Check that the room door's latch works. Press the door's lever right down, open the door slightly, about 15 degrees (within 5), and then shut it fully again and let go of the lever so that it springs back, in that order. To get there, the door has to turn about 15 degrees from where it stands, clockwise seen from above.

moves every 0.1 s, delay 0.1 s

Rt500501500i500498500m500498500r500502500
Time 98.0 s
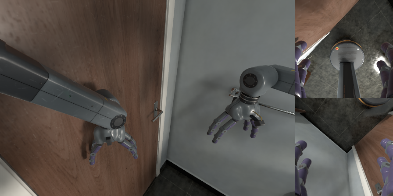C535 R593620360500600500401500484151t522413676i522587676m478587676r478413676e644545267 L468635344500600500599500516151t522588676i522412676m478412676r478588676e422493281

Ri500496500m500496500r500504500
Rt500519506i500483505m500483505r500518505
Rt500528508i500482505m500482505r500518505
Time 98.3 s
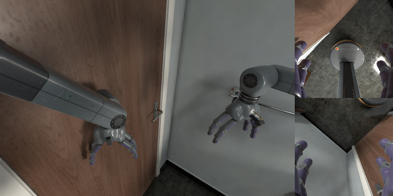C535 R593620360500600500401500484150t522414676i522583676m478583676r478417676e644545267 L468635344500600500599500516151t522588676i522412676m478412676r478588676e422493281

Rt500528506i500484503m500484503r500518504
Rt500532502r500518503
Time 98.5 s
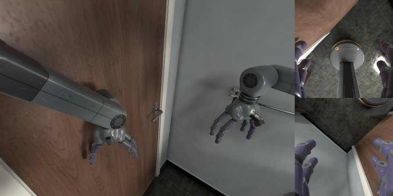C535 R593620360500600500401500484116t522436683i522571680m478571680r478430680e644545267 L468635344500600500599500516151t522588676i522412676m478412676r478588676e422493281

Rt500536497i500494500m500494500r500518502
Rt500535494i500494500m500494500r500518501
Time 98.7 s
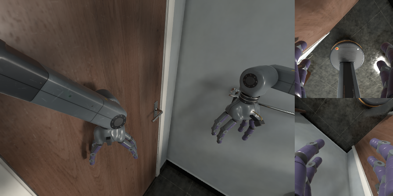C535 R593620360500600500401500484090t522455684i522565680m478565680r478440682e644545267 L468635344500600500599500516151t522588676i522412676m478412676r478588676e422493281

Rt500534489i500494499m500494499r500518500
Rt500532486i500494499m500494499r500518499
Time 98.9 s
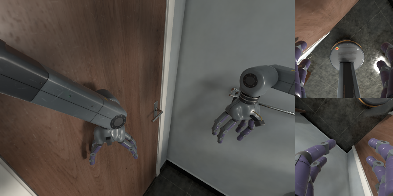C535 R593620360500600500401500484063t522480679i522561680m478561680r478452683e644545267 L468635344500600500599500516151t522588676i522412676m478412676r478588676e422493281

Rt500530482i500495499m500495499r500518498
Rt500527479i500494499m500494499r500517497
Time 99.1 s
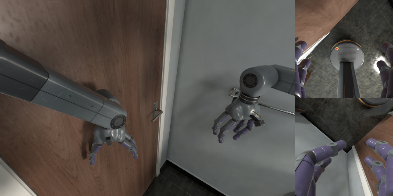C535 R593620360500600500401500484037t522501670i522557680m478557680r478463682e644545267 L468635344500600500599500516151t522588676i522412676m478412676r478588676e422493281

Rt500524477i500494499m500494499r500517497
Rt500520475i500494499m500494499r500517496
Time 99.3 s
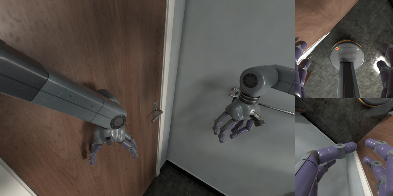C535 R593620360500600500401500484016t522519656i522554679m478554679r478474680e644545267 L468635344500600500599500516151t522588676i522412676m478412676r478588676e422493281

Rt500513481i500495498m500495498r500517494
R498501500500500502500t500505483i500495498m500495498r500516494
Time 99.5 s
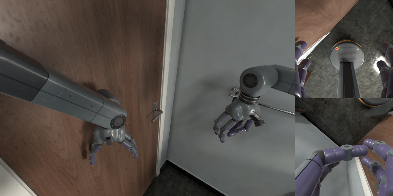C535 R593620360500600500401500484000t522534639i522550678m478550678r478484678e644545267 L468635344500600500599500516151t522588676i522412676m478412676r478588676e422493281

R495503501500500505500t500499496i500495498m500495498r500516493
R493505503500501509500t500498499r500515493
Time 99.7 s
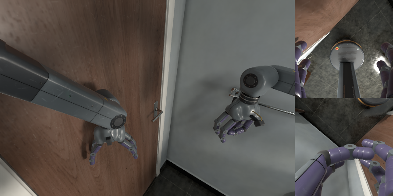C535 R593620360498600500401498484000t522536630i522547677m478547677r478494674e644546267 L468635344500600500599500516151t522588676i522412676m478412676r478588676e422493281

R490506505500502512500t500498498r500515491e502513497
R487506506501502515500t500499497r500514491e501515496
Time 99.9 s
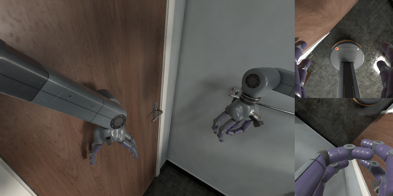C535 R591622361490599500402490485000t522534631i522545676m478545676r478504669e645548266 L468635344500600500599500516151t522588676i522412676m478412676r478588676e422493281

R484506508502502517500t500500496r500514490
R481506512503502520500t500500496r500510492
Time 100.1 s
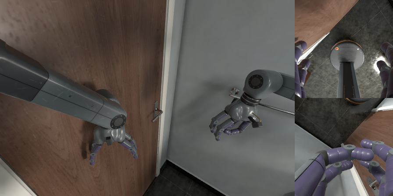C535 R587623362478598501403478486000t522533628i522545676m478545676r478513663e645551265 L468635344500600500599500516151t522588676i522412676m478412676r478588676e422493281

R480506515503503523500t500500495r500507493e500529497
R478504518504504525500t500500495r500504494e499533496
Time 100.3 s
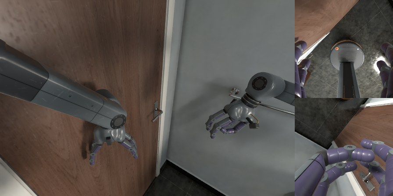C535 R582624365463593503408463487000t522534625i522545676m478545676r478519658e646557264 L468635344500600500599500516151t522588676i522412676m478412676r478588676e422493281

R477502523505505526500t500500496r500503495e497536498
R477502526506507526500r500502495e494538501
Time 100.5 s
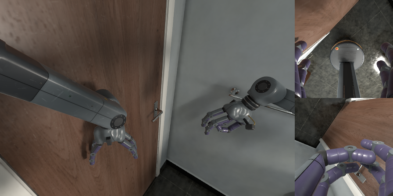C535 R577624369446584507416447489000t522534621i522545676m478545676r478522654e645563264 L468635344500600500599500516151t522588676i522412676m478412676r478588676e422493281

R478500529507508526500r500502495e492538501
R480500531506509526500t500500501r500502495e490537502
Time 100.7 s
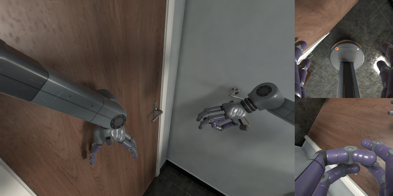C535 R571624375431571513428431491000t522534620i522545676m478545676r478523651e644572264 L468635344500600500599500516151t522588676i522412676m478412676r478588676e422493281

R481500533506510525500r500502495e488537504
R483502535506511524500t500501502r500502495e486536505
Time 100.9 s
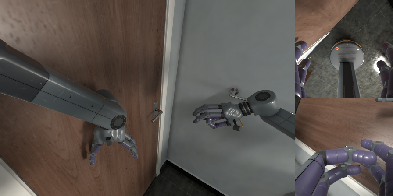C535 R565623385417552523446416492000t522534621i522545676m478545676r478525647e640584265 L468635344500600500599500516151t522588676i522412676m478412676r478588676e422493281

R485504535505512523500t500501502r500501495e484535506
R485506534504512521500t500501502r500501495e482533506
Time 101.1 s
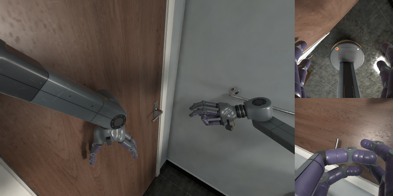C535 R562623391413540529457410493000t522534622i522545676m478545676r478526645e639588266 L468635344500600500599500516151t522588676i522412676m478412676r478588676e422493281

R485508532503512518500t500501503r500501495e481530507
R485509530502512516500r500501495e481527508
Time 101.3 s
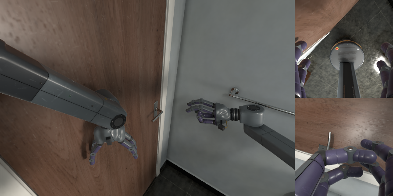C535 R559624398411525537471405494000t522535623i522545676m478545676r478526641e634595268 L468635344500600500599500516151t522588676i522412676m478412676r478588676e422493281

R486511528501511514500t500500502r500501495e481524508
R486513525500510512500r500501495e482521508
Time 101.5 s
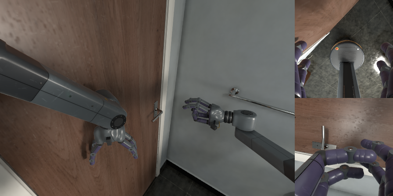C535 R556626405412515545482402496000t522536625i522545676m478545676r478527638e630601271 L468635344500600500599500516151t522588676i522412676m478412676r478588676e422493281

R487513522499509510500t500500501r500500495e483518507
R488512518499508508500r500500495e485515506
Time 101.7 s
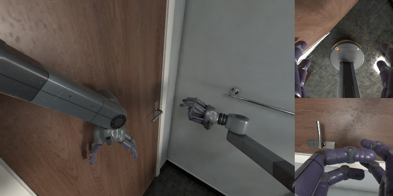C535 R552629411414507550490401497000t522535626i522545676m478545676r478527635e626606273 L468635344500600500599500516151t522588676i522412676m478412676r478588676e422493281

R489510514499506506500r500500495e487512505
R491508510499505505500r500500495e490509504
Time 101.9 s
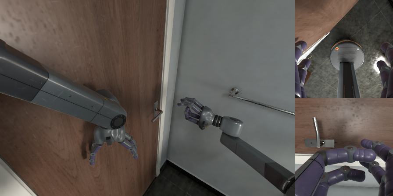C535 R550631415416503554496400499000t522536626i522545676m478545676r478527631e622609275 L468635344500600500599500516151t522588676i522412676m478412676r478588676e422493281

R494505507499504503500r500500495
R496503503r500500495
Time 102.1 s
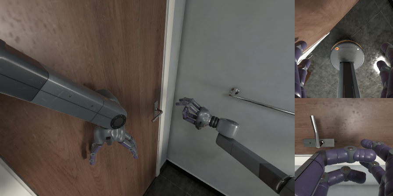C535 R548633417418500557499400499000t522536626i522545676m478545676r478527628e620611276 L468635344500600500599500516151t522588676i522412676m478412676r478588676e422493281

R498501501500501500500r500500495
Rr500499495
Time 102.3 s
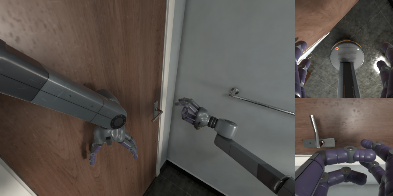C535 R548633418418500558500400500000t522536626i522545676m478545676r478527625e619612276 L468635344500600500599500516151t522588676i522412676m478412676r478588676e422493281

R500500500r500499495
Rt500500498r500499495
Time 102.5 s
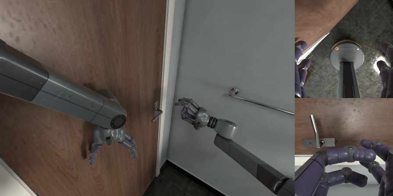C535 R548633418418500558500400500000t522536626i522545676m478545676r478527622e619612276 L468635344500600500599500516151t522588676i522412676m478412676r478588676e422493281

Rr500499496
R500504499e501503500 L500504500e500504500
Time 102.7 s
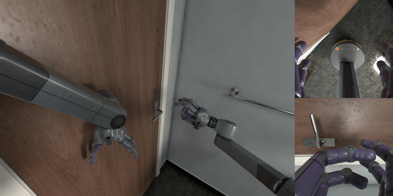C535 R548633418418500558500400500000t522535625i522545676m478545676r478526618e619612276 L468635344500600500599500516151t522588676i522412676m478412676r478588676e422493281

R500510499r500500499e501510500 L500510500e500510500
R500517500e500517500 L500517500e500517500
